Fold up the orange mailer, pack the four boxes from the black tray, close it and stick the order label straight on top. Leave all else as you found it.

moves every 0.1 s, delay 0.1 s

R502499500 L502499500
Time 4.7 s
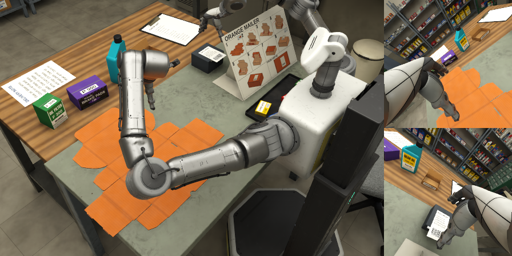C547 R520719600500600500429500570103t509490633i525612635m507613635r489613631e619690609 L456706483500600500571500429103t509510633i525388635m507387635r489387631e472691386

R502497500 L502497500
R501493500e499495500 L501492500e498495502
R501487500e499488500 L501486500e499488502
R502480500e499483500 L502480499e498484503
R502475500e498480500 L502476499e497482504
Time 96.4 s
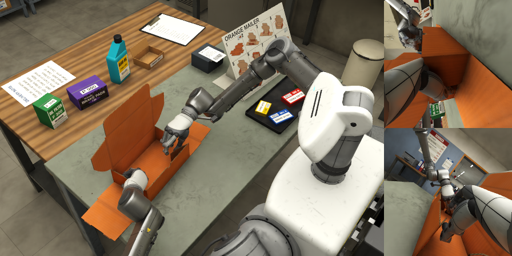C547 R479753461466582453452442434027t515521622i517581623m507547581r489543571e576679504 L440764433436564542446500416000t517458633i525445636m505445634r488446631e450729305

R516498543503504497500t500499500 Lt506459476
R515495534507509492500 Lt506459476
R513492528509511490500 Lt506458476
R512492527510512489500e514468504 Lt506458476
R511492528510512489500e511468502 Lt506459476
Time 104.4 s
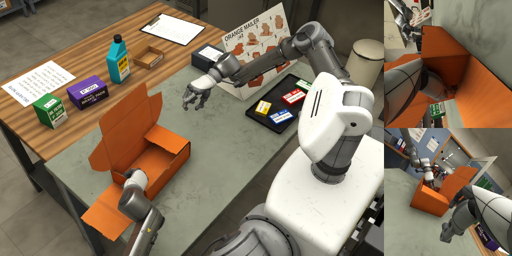C547 R498743506460586469432450446027t515520622i517581623m507547580r489543571e600668508 L440764433435564542446500416000t517458633i525445636m505446634r489446631e451729305

Lt506459476
Lt506459476
Lt506459476
Ri500500501 Lt506459476
Rt499497504i500505506m500501507 Lt506459476
Rt497488511i503516512m499506527 Lt506459476
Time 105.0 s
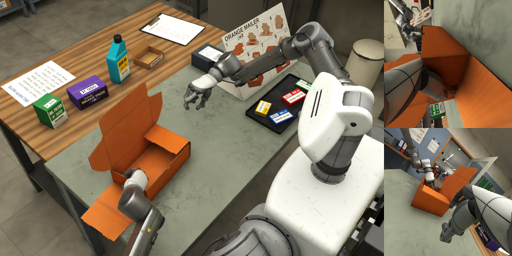C547 R499743506461587469432450446027t515520622i517581623m507547580r489543571e600668508 L440764433435564542446500416000t517458633i525445636m505446634r489446631e451729305

Rt495477511i507525510m498531547 Lt506459476
Rt495475505i507521504m498557544 Lt506459476
Ri505509501m501552523 Lt506459476
Ri503505499m503534505 Lt506459476
Rm502514500 Lt506459476
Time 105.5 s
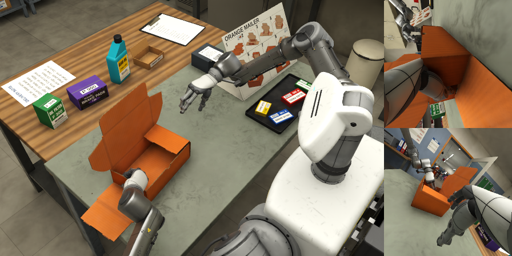C547 R499743506461587469432450446095t509492634i524610635m505599635r489543571e600668508 L440764433435564542446500416000t517458633i525445636m505446634r489446631e451729305

Rt500499500 Lt506459476
R499500497500499499500t501505501i500501500m501495500 Lt506459476
R497498491502498498500t501508501i500498499m500491500e495491500 Lt506459476
R494496485503498497500t502510500i500495499m500489500 Lt506459476
R494495483504498496500t502510500i500492499m500489500 Lt506459476
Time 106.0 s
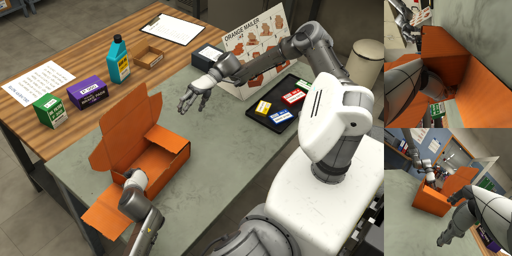C547 R498743505462587469432451445095t510495634i525608636m507606635r489543571e599666508 L440764433435564542446500416000t517458633i525445636m505446634r489446631e450730305

R495495483504498495500t502510500i500491500m500489500 Lt506459476
R495495483504498495500t502510500i500490500m500489500 Lt506459476
R495496483504498496500t502510500i500490500m500490500 Lt506459476
R494496483503497496500t502509500i500490500m500495500 Lt506459476
R494496483503497495500t501503500i500495500m500495500 Lt506459476
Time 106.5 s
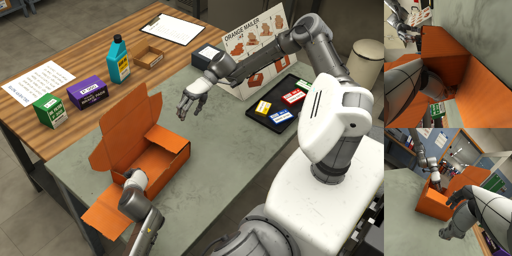C547 R496741496470592475431461439062t512512634i525592635m507589635r489543571e597660508 L440764433435564542446500416000t517458633i525445636m505446634r489446631e450730305

R494495483504498495500t500503500i500495500 Lt506459476
R495496483504498496500t500504500 Lt506459476
R495497482503497496500t500499500i501500500 Lt506459476
R493498483503498496500t500501500i500499500 Lt506459476
R492502484503499497500 Lt506459476
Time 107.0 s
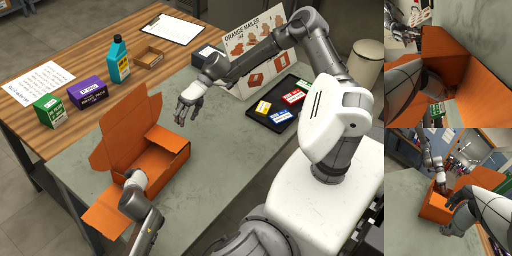C547 R494739486479596480431471433050t513518634i525585635m507584635r489543571e591653507 L440764433435564542446500416000t517458633i525445636m505446634r489446631e450730305

R492505484502499498500t500501500 Lt506459476
R493508486i500499500 Lt506459476
R493510488 Lt506459476
R492512488 Lt506459476
R492511490500500499500 Lt506459476
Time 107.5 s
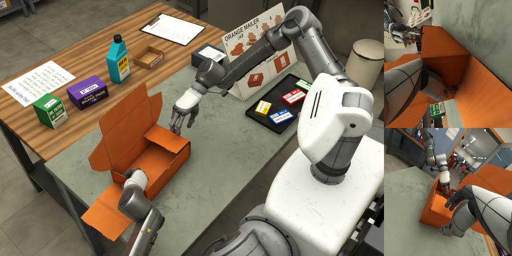C547 R490742479482597483431476432050t513518634i525584635m507584635r489543571e586653506 L440764433435564542446500416000t517458633i525445636m505446634r489446631e450730305

R494510492502499498500 L498512498t506459476
R495509494503499498500 L498511498t506459476
R497506496503499497500 L498510498t506459476
R498507498504498496500m500502501 L498508498t506459476
R497508498505498495500 L498507498t506459476
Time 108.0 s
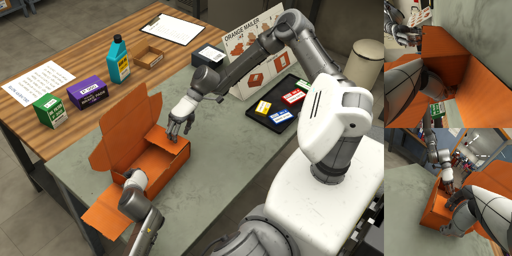C547 R487747475486598486432480430048t513518634i525583635m507582634r489543571e580654505 L440764433435564542446500416000t517458633i525445636m505445634r489446631e450730305

R497509497506497493500m500503502 Lt506459476
R498510497507497493500 L499506498t506459476
R496511498507497494500 Lt506459476
R492511502505496495500 Lt506459476r500506497
R489509506503495497500m500499500 L499507499t506459476
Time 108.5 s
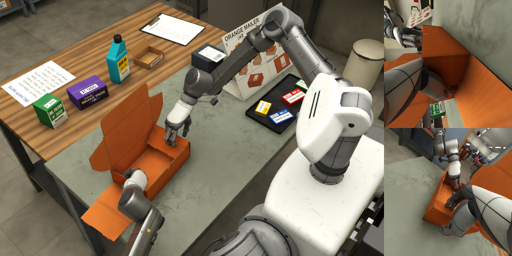C547 R486752474496600496434494425050t513518634i525583635m507586636r489543571e569649501 L440764432435564542446500416000t517458633i525445636m505445634r489446631e450730305

R487508507503494498500 Lt506459476
R489508506502495499500m500497499 Lt506459476
R493505504501497499500 Lt506459476
Rm500497499 Lt506459476
Lt506459476
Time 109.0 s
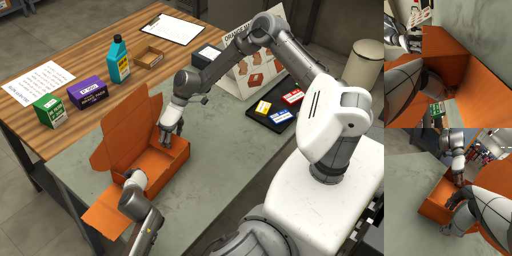C547 R480756477500600499441499419050t513518634i525584635m507585635r489543571e560652498 L440764432435564542446500416000t517458633i525445636m505445634r489446631e450730305

Lt506459476
R500500500501500500500t500502500m500499500 Lt506459476
R500501499504499497500t501505500m499500500e494499497 L498506499t506459476
R499502498507499495500 L498505499t506459476
R498503497508498495500t501504500e485497492 L498504499t506459476
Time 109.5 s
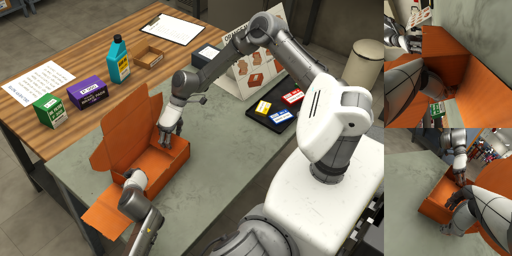C547 R480756477502600504442504419047t514521634i525584635m507585635r489543571e559651497 L440764432435564542446500416000t517458633i525445636m505445634r489446631e450729305

R498504496508498495500t501504500 L498503499t506459476
R499503497507498494500t500505499i500497499m500497499e485497491 Lt506459476
R500503497507498494500t500505499i500496499m500496499r500500498e484499491 L498502499t506459476
R500506498507499495500t500504499i500496500m500496500 Lt506459476
R500508498507499496500t500503499r500500498e483501490 Lt506459476
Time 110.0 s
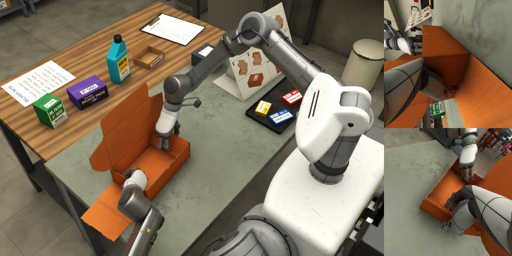C547 R480758476512598518446521418038t515528633i525581635m506582634r489544570e551648493 L440764432435564542446500416000t517458633i525445636m505445634r489446631e450729305

R500509497507499496500t500502500i500497500m500498500e485503491 Lt506459476
R500510498507500495500t500502500i500497500m500497500e485503490 Lt506459476
R500510499507500495500t499502500e484503489 Lt506459476
R500509500506500496500t499501500 Lt506459477
Rt499501500m500499500r500500499 Lt506459477
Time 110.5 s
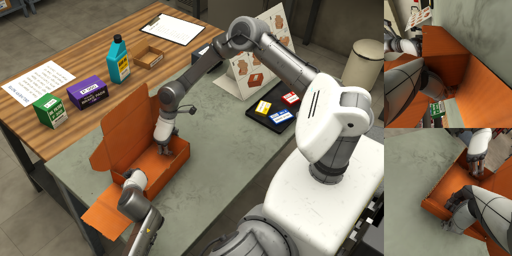C547 R479762476519594530449535422033t515530633i525579635m506579635r489543569e543648487 L440764432435564542446500416000t517458633i525445636m505445634r489446631e450729305

Rt500503500i500498500 Lt506459476
Rt500505499r500501499 Lt506459476
Rt500506499i500497500m500499500r500501499 Lt506459477
Rt500508498i499494499m500496499r500501499 Lt506459477
R501502500t500508498m500495499 Lt506459477
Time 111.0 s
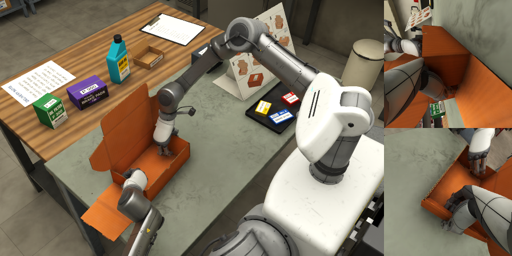C547 R479763476520593531449537422032t515531633i526579635m506579635r489544567e542648486 L440764432435564542446500416000t517458633i525445636m505445634r489446631e450729305

Rt500509498i499493499r500500499 Lt506459476
Rt500510498m500495499 Lt506459476
Rt500511498i499493499m500495499 Lt506459476
Rt500512497i499492499m500494499 Lt506459477
R501501500t500513497i499491499r500500499 Lt506459477
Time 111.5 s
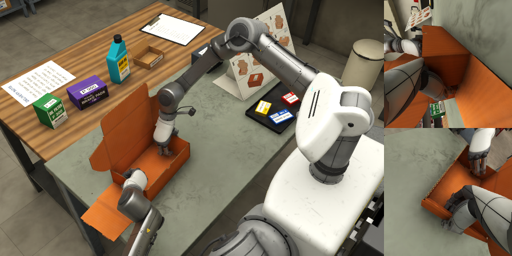C547 R479763476520593531449537422028t516532633i525577635m506577634r489545566e542648486 L440764432435564542446500416000t517458633i525445636m505445634r489446631e450729305

R501500500t500514496i499491498m500493498 Lt506459476
R502499501t501516496i499490498m500492498e501505502 Lt506459476
R502498501t501516496i499489498m500492498e503504503 Lt506459476
R502497501t500517495i499488497m500491497e501504502 Lt506459476
R502497501t500517495i499486497m500490497r500500499e502503502 Lt506459476
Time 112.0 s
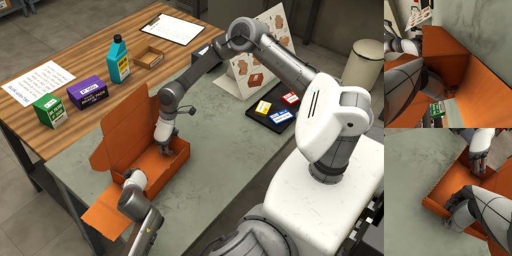C547 R480763476520593531449537422024t516536633i525576635m507576635r490545565e543649487 L440764432435564542446500416000t517458633i525445636m505445634r489446631e450729305

R502497502t500518494m500489497e502503502 Lt506459476
R502497502t500518493i499485496m499488496e503504503 Lt506459476
Rt500518494i498484496m499487496e502504502 Lt506459476
R502498501t500518493m499487495r500501499 Lt506459476
R502499501t500519493i498484496m499486495 Lt506459476
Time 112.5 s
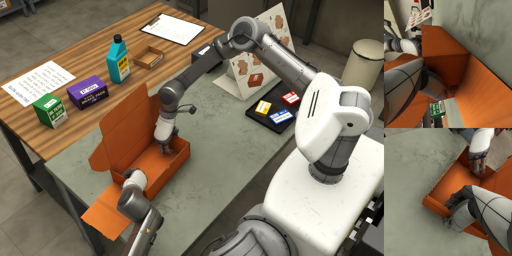C547 R480762477520593531449537422021t517538632i526575635m507575635r490545564e545650489 L440764432435564542446500416000t517458633i525445636m505445634r489446631e450729305

R502503501498500501500t500520492 Lt506459476
R502507501497500502500t500521491i498484495 Lt506459476
R502508502497500503500t500522491i498484495m500487495 Lt506459476
R502508501496500503500t501525490i498482495m500485494r500500499 Lt506459476
R501510501496500503500t501526489 Lt506459476
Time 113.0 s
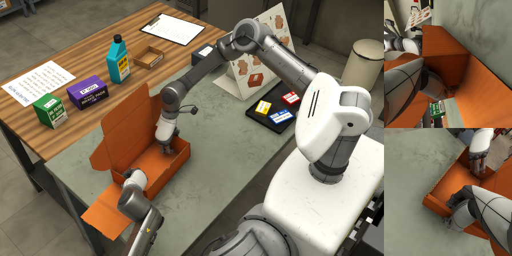C547 R480764477518595527448532421017t517538632i525571634m506571634r489546562e547653491 L440764432435564541446500416000t517458633i525445636m505445634r489445631e450729305

R502511502496501503500t501529488i498484495m500487495 Lt506459476
R502509502t502531486i499488496m500491497 Lt506459476
Rt503532486i498488496m499491496r500499501 Lt506459476
Rt504533485m499491496 Lt506459476
R502507502t504534484i498488496m499491496 Lt506459476
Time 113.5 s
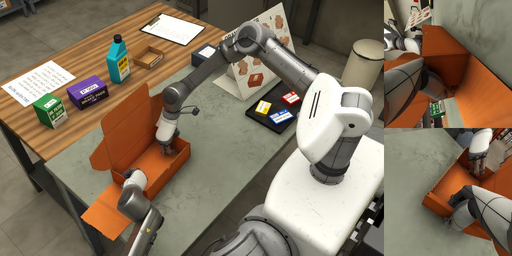C547 R480766477515596525448529420011t516537633i525565633m506564632r489547560e549656493 L440764432435564541446500416000t517458633i525445636m505445634r489445631e450729305

Rt504535483m500491495 Lt506459476
Rt504535482i499488495m500490495r500499501 Lt506459476
R502505502499501500500t504536482i498487495 Lt506459476
R502502501501501498500t504537481 Lt506459476
R501499501503501497500t505537481m499489494r500499500e495501497 Lt506459476
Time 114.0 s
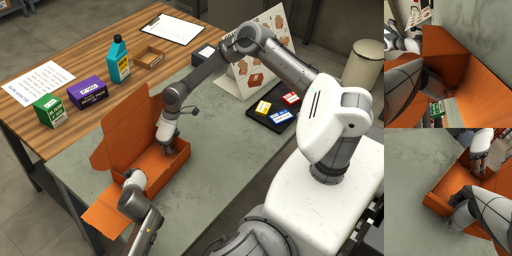C547 R480766477516595526449531420009t517539632i524564633m507564632r489547560e548656492 L440764432435564541446500416000t517458633i525445636m505445634r489445631e450729305

R501498500504501497500t504536481i498486494m499488494 Lt506459476
R500496499505502497500t504534482i498485494 Lt506459476
R499496498506502496500t504533482m499487493e487497491 Lt506459476
R499498497505501496500t503532483 Lt506459476
R500499498t503531484 Lt506459476
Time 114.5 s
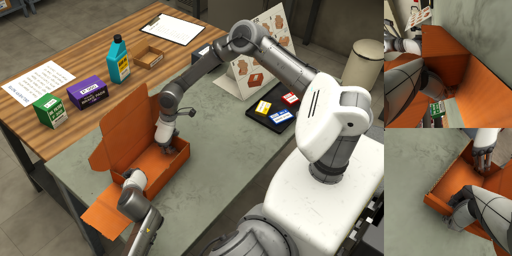C547 R481765478523591535450541424006t518542631i524565633m507564632r489547560e544653489 L439764432435564542446500416000t517458633i525445636m505445634r489446631e450729305

R500499499502500499500t503531484 Lt506459476
Rt503531484 Lt506459476
Rt503531484 Lt506459476
Rt503530485 Lt506459476
Rt502530485 Lt506459476
Rt502530485 Lt506459476
Rt502530485 Lt506459476
Rt502530485 Lt506459476
Rt502530485 Lt506459476
R500501499t502530485 Lt506459476
R500503499t502530485 Lt506459476
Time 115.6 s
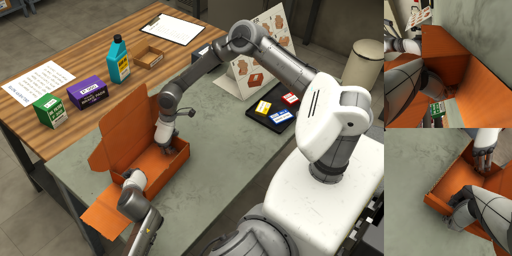C547 R481764477523591535450542424006t517542631i524565633m507564632r489547560e544653489 L439764432435564542446500416000t517458633i525445636m505445634r489446631e450729305

R500505499t502530485i499484493e497509499 Lt506459476
R500506499502501499500t502530485m498486492 Lt506459476
R500507499t502530485 Lt506459476
R500508498502500498500t502530485 Lt506459476
R500509498t502530485i497485494m500487493 Lt506459476
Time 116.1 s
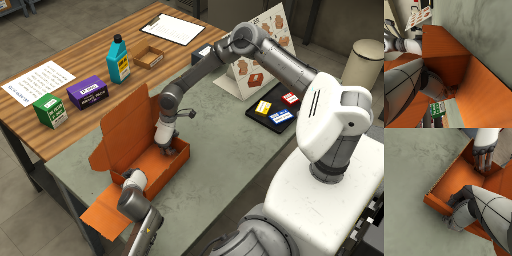C547 R480766477522592534449540424006t517542631i526564633m506564632r489547560e545656490 L439764432435564542446500416000t517458633i525445636m505445634r489446631e450729305

R500510499502500498500t504533483i497487495m500489495 Lt506459476
Rt504533483 Lt506459476
Rt504533483 Lt506459476
Rt504533483 Lt506459476
Rt504533483 Lt506459476
Rt504533483 Lt506459476m500511493
R500507499t502522490i499491497m500493497 Lt506459476
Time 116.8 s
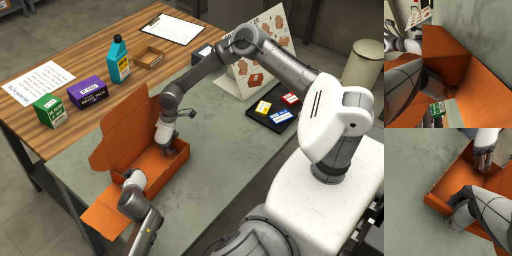C547 R480766477521592533449539423005t517542631i525564633m506564632r489547560e545657490 L439764432435564542446500416000t517458633i525445636m505445634r489446631e450729305

R500501498502501498500t500505498i500498499m500498499 Lt506459476
R500497498501501499500t500501500i500499500m500499500 Lt506459476
R500496498t500501500i500499500m500499500 Lt506459477
R500495498500500499500 Lt506459477
R500491499498500501500t500501500i500504501m500504502r500499502 Lt506459476
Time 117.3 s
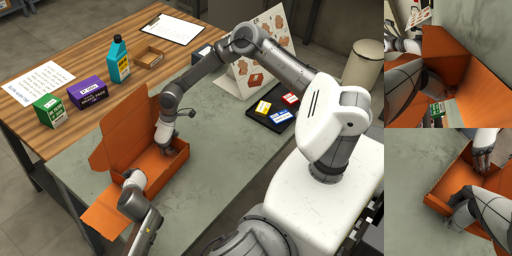C547 R480765477521592533449539423010t517539632i525565633m506565632r489547560e546655490 L439764432435564542446500416000t517458633i525445636m502446634r489446631e450729305

R501487500495500504500t499499501r500497510 Lt506459476
R502485501492500506500t500505500i500501501m500500501r500497507 Lt505459476i493528485
R503487502490500506500t501512497i499496500m500495499r500499501 Lt505459476
R503491504488501507500t501513496i499495499m500495498 Lt505459476
R503494504487501509500t501512496m500497499r500500497 Lt505459476m503511493
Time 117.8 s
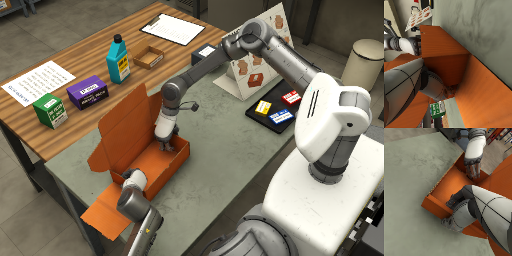C547 R480760476515596522448527419015t516535634i525567634m506566634r489545569e554656495 L439764432435564542446500416000t517458633i525445636m502446634r489446631e450729305

R503495504487501509500t500498500i501504501m500505502r500497503 Lt505458476
R503496504488502508500r501496503 Lt505459476
R502498503493502506500r501495502 Lt505459476
Rt501504500r501497500 Lt505459477i493527486m500512494
Rt501506499 Lt505459476
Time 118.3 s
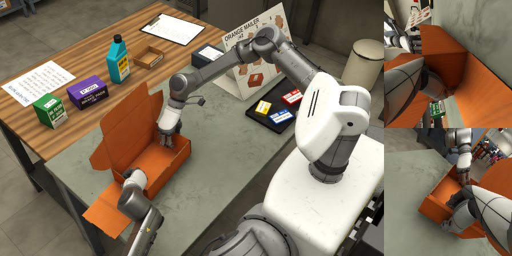C547 R480758477503600504446505416024t515528635i525569635m506569635r489545574e565666501 L440764433435564541446500416000t517458634i525446636m505445634r489445631e450729305

Rt501507499r500498498 Lt505458476
Rt501508498r500498497 Lt505458476m503512493
Rt501506499i500499500m500498500r500498496 Lt505458476
Rt501505499i500496500m500495500r500499496 Lt505458476
Rt501504499 Lt505458476
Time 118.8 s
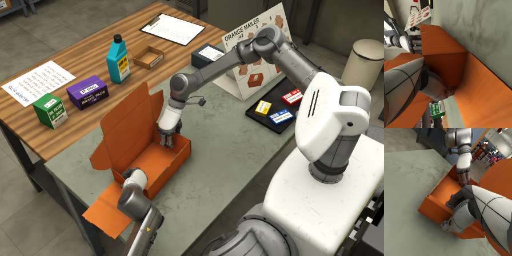C547 R480758477502600504446505416024t515528635i525569635m506568635r489544575e565666501 L440764433435564541446500416000t517459634i525447635m502445634r489445631e450729305

Ri500496500m500501500 Lt505458476m503512493
Ri500496500 Lt505458476
Rt502515497i499496499m500494498r500499497 Lt505458476
Rt504532489i498488495m500485494r500500496 Lt505457476
Rt506545479i497481491m499479490 Lt505457476
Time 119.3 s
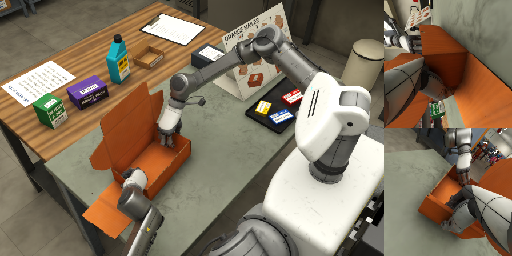C547 R480758477502600504445505416018t515529635i525564635m507564634r489546573e565666501 L440764433435564541446500416000t517459634i525447635m502445634r489445631e450729305

Rt506546477r500499496 Lt505457476
Rt506546477i497488495m499488494r500499496 Lt505457475
Rt506545477r500499496 Lt505457475
Rt505544477r500499495 Lt504457475
Rt505544478r500499495 Lt504457475m503512493
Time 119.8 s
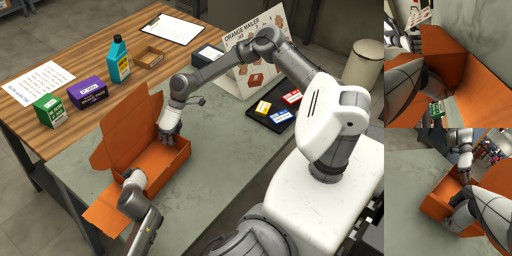C547 R481758477503600505446506416006t516534634i523557633m507556632r488550571e565666501 L439764433435564541446500416000t517459634i525447635m502445634r489446631e450729305

R500501500t505543478 Lt504457475
R500504500t505543478r500499496 Lt504457475
R500505500t505543478 Lt504457475
R501506499t504542478m498488493 Lt504457475
R501506499t504542478 Lt504457475
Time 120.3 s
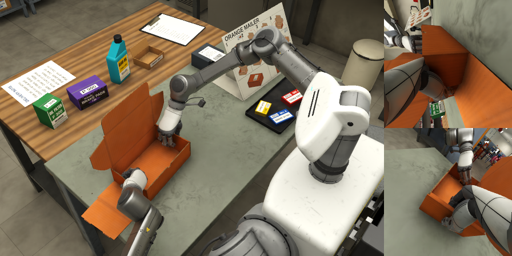C547 R480761477503600505446505416005t516535633i523557633m507557632r488552569e565667501 L439764433435564541446500416000t517459634i525447635m503445634r489445631e450729305

R500506499t504541478 Lt504457475
R500509499t504541478 Lt504457475
R500511499498501501500t503541479 Lt504457475
Rt505541479i499487494m499488493 Lt504457475
Rt505541479 Lt504457475
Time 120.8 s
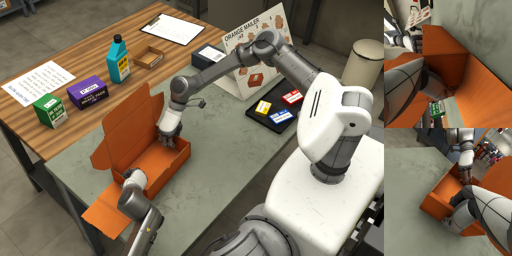C547 R480761477502600504446505416003t516536633i523556632m507555631r488552568e564669501 L439764432435564541446499416000t517459634i525447635m503445634r489445631e450729305

Rt505541479 Lt504457475
R501510499t505541479i498489494 Lt504457475
Rt505541479 Lt504457475r500507496
Rt505541479 Lt504457475
R501509499t503528489i499493497m498493496r500499499 Lt504457475
R501507499t501507498i500498499m499498499r500499500 Lt504457475
R501504500t500499500i500501500m500501500r500500501 Lt504457475
R501501500r500500501 Lt504457475
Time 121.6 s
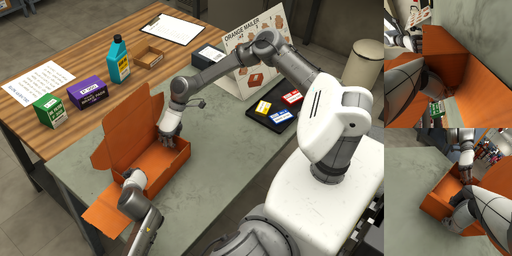C547 R480762477502600505446505416004t516535633i524555632m508555631r488552568e564669501 L439764432435564541446500416000t517459634i525447635m503445634r489445631e450729305

R502497500i500501500m501501500r500501500 Lt504457475
R502491500t500500499i500501500m500501500r500500499 Lt504457475
R502486501498501501500t500498499i500503500m501503500 Lt504457475
R502485501t500498499r500499499 Lt504457475r500506497
R503487502498500501500i500502500 Lt504457475
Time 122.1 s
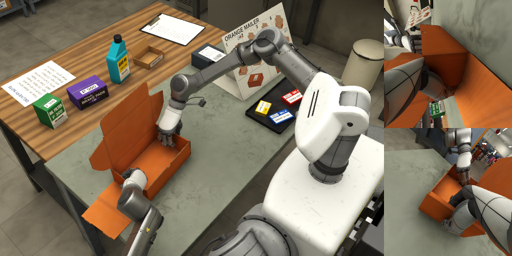C547 R480759477502600502445503417012t515531633i524559632m509559632r488553569e566667502 L439764432435564541446500416000t517459634i525447635m503445634r489445631e450729305

R504492504496500503500i501506502m500501500r501496500 Lt504457474
R505497505495500503500t500507500m497502502r502490502 Lt504457475
R504499504497501502500t501516497i500499500m497497500r501492500 Lt503457475
Rt503525493i499492497m497490496r501497496 Lt503457475
Rt503526492i499491497m498488495r500499495 Lt503457475
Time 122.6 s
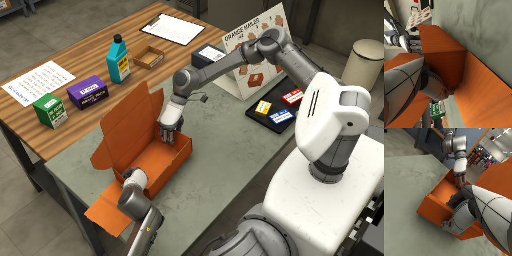C547 R481756478499600498445497416020t515528634i525565634m508564634r489548573e569668503 L440764433436564541446500416000t517459634i525447635m503445634r488444631e450729305

Rt502522494i500496499m499493497 Lt503456475
Rt501517496i500502501m500498499r500498495 Lt503456475
Rt500512497i501505502m500501500r500499495 Lt503457475
Rt500508498i501506502m500502501 Lt503457475
Rt499505499m500502501 Lt503456475
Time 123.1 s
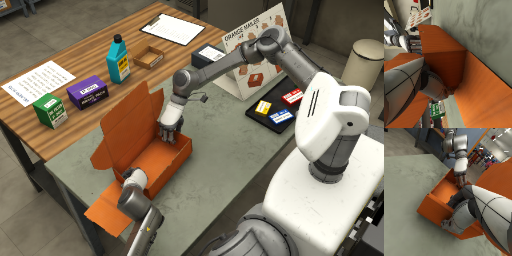C547 R481756478499600499446498416015t515530634i525562634m506561633r488550571e569668503 L440764433436564541446500416000t517459634i525447635m503445634r488444631e450729305

Rt498504499m501502501 Lt503456475
Rt498503499i500501500r501497497 Lt503456475
Rt498503499i500501500r501497498 Lt503456475
Rt500503500r501497500 Lt503456475
Rt500504499i500499500m499496499r500498499 Lt503456475
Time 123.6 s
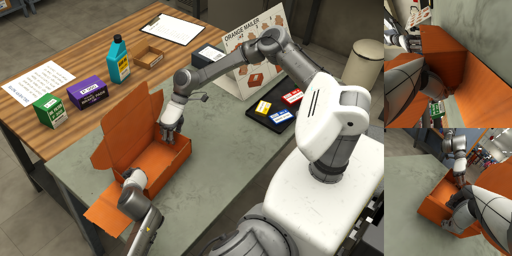C547 R481755479499600498445497417019t515531634i525567635m507566635r489548567e570668503 L440764433435564541446499416000t517459634i525447635m503445634r488444631e450729305

R501501500500500500500t501515496i499493498m499491497 Lt503456475
R501502499501500500500t503529489i498486495m499484493r500499498 Lt503456475
R501504499502500499500t504538481i497481492m499480489r500500498 Lt503456475
R500504499t504535482i498486494r500500497 Lt503456474
R500504499501500499500t504536482i497484494m496482491r500500498 Lt503456474
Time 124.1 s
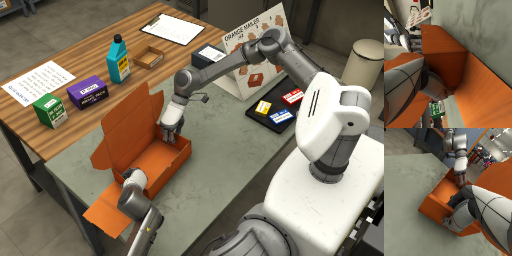C547 R482757479499600499445499417005t517539632i525560633m509560633r489547565e570668503 L440764433435564541446500416000t517459634i525447635m503445634r488444631e450729305

R501505498502500498500t503535482m495482491r500500498 Lt503456474
R500505498t503535482r500500498 Lt503456474
R500506499502501499500t503535481r500500498 Lt503456474
R500509499t503535481r500500498 Lt503456474
R500512499501500499500t503535482 Lt503456474
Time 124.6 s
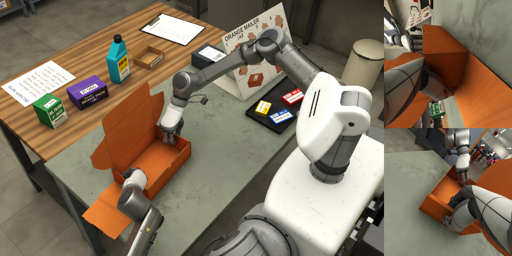C547 R481758479501600502445502417002t517540632i523559633m507559634r489547562e568668502 L440764432435564541446500416000t517459634i525447635m503445634r488444631e450729305

R500515499t504535481i499485493 Lt503456474
R501518499t504535482 Lt503456474
R501520500t504535481 Lt502456474
R501523500t504536481 Lt502456474
R501524500t504536481 Lt502456474
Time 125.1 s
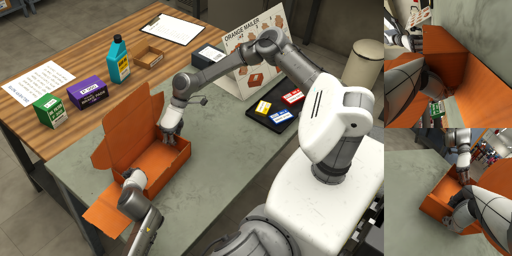C547 R481759479501600503445503417002t517539632i524558632m507558632r489547559e567668502 L440764432435564541446500416000t517459634i525447635m503445634r488444631e450729306

Rt505537481 Lt502456474r501508496
Rt505537481 Lt502456474
Rt505538481 Lt502456474
Rt505538481 Lt502456474r500507496
Rt505538481 Lt502456474
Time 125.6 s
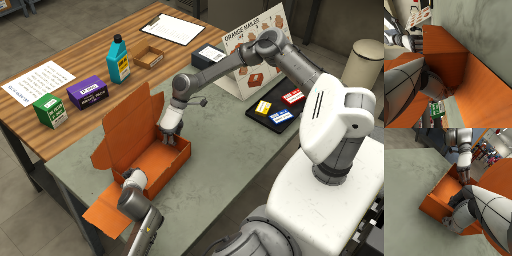C547 R481759478500600504445504417002t517538632i524556632m507556632r489547558e566669502 L440764432435564541446500416000t517459634i525447635m503445634r489444631e450729306

Rt505538481 Lt502456474
Rt505538481 Lt502456474r500507497
Rt505538481 Lt502456474
R502520501t505538481 L500502500500500500500t500476490i496513494m501507496r500503498
R502518501t505538481 L500500500499499498500t500501500i500499500m500501500r501500500
R502515501t505538481 L500498500498499496500m500499500r500499500
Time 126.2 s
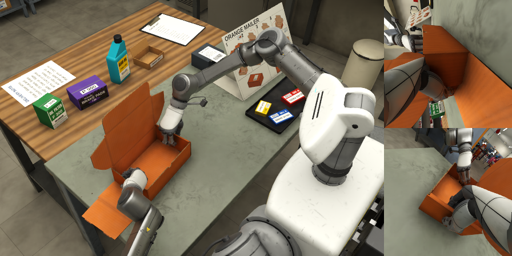C547 R481760478501600504445504417002t517538632i524556632m507556632r489547558e566669502 L440764432436565541446499416000t517459634i524446636m503445634r488444631e449728306

R502513501t505538481 L501497500497499495500i501500500
R502510500t505538480 L502496500497499494500t500499499i500499500m500499499r500499500
R502508500t505538480 L502495500497499494500i500499500m500499500r500499500
R501507500499499499500t505538480 L502484499496499492500t500503499i501495500m499495500r500495500
Rt505538480 L503466496494499488500t499507500i500489500m500491501r500491500
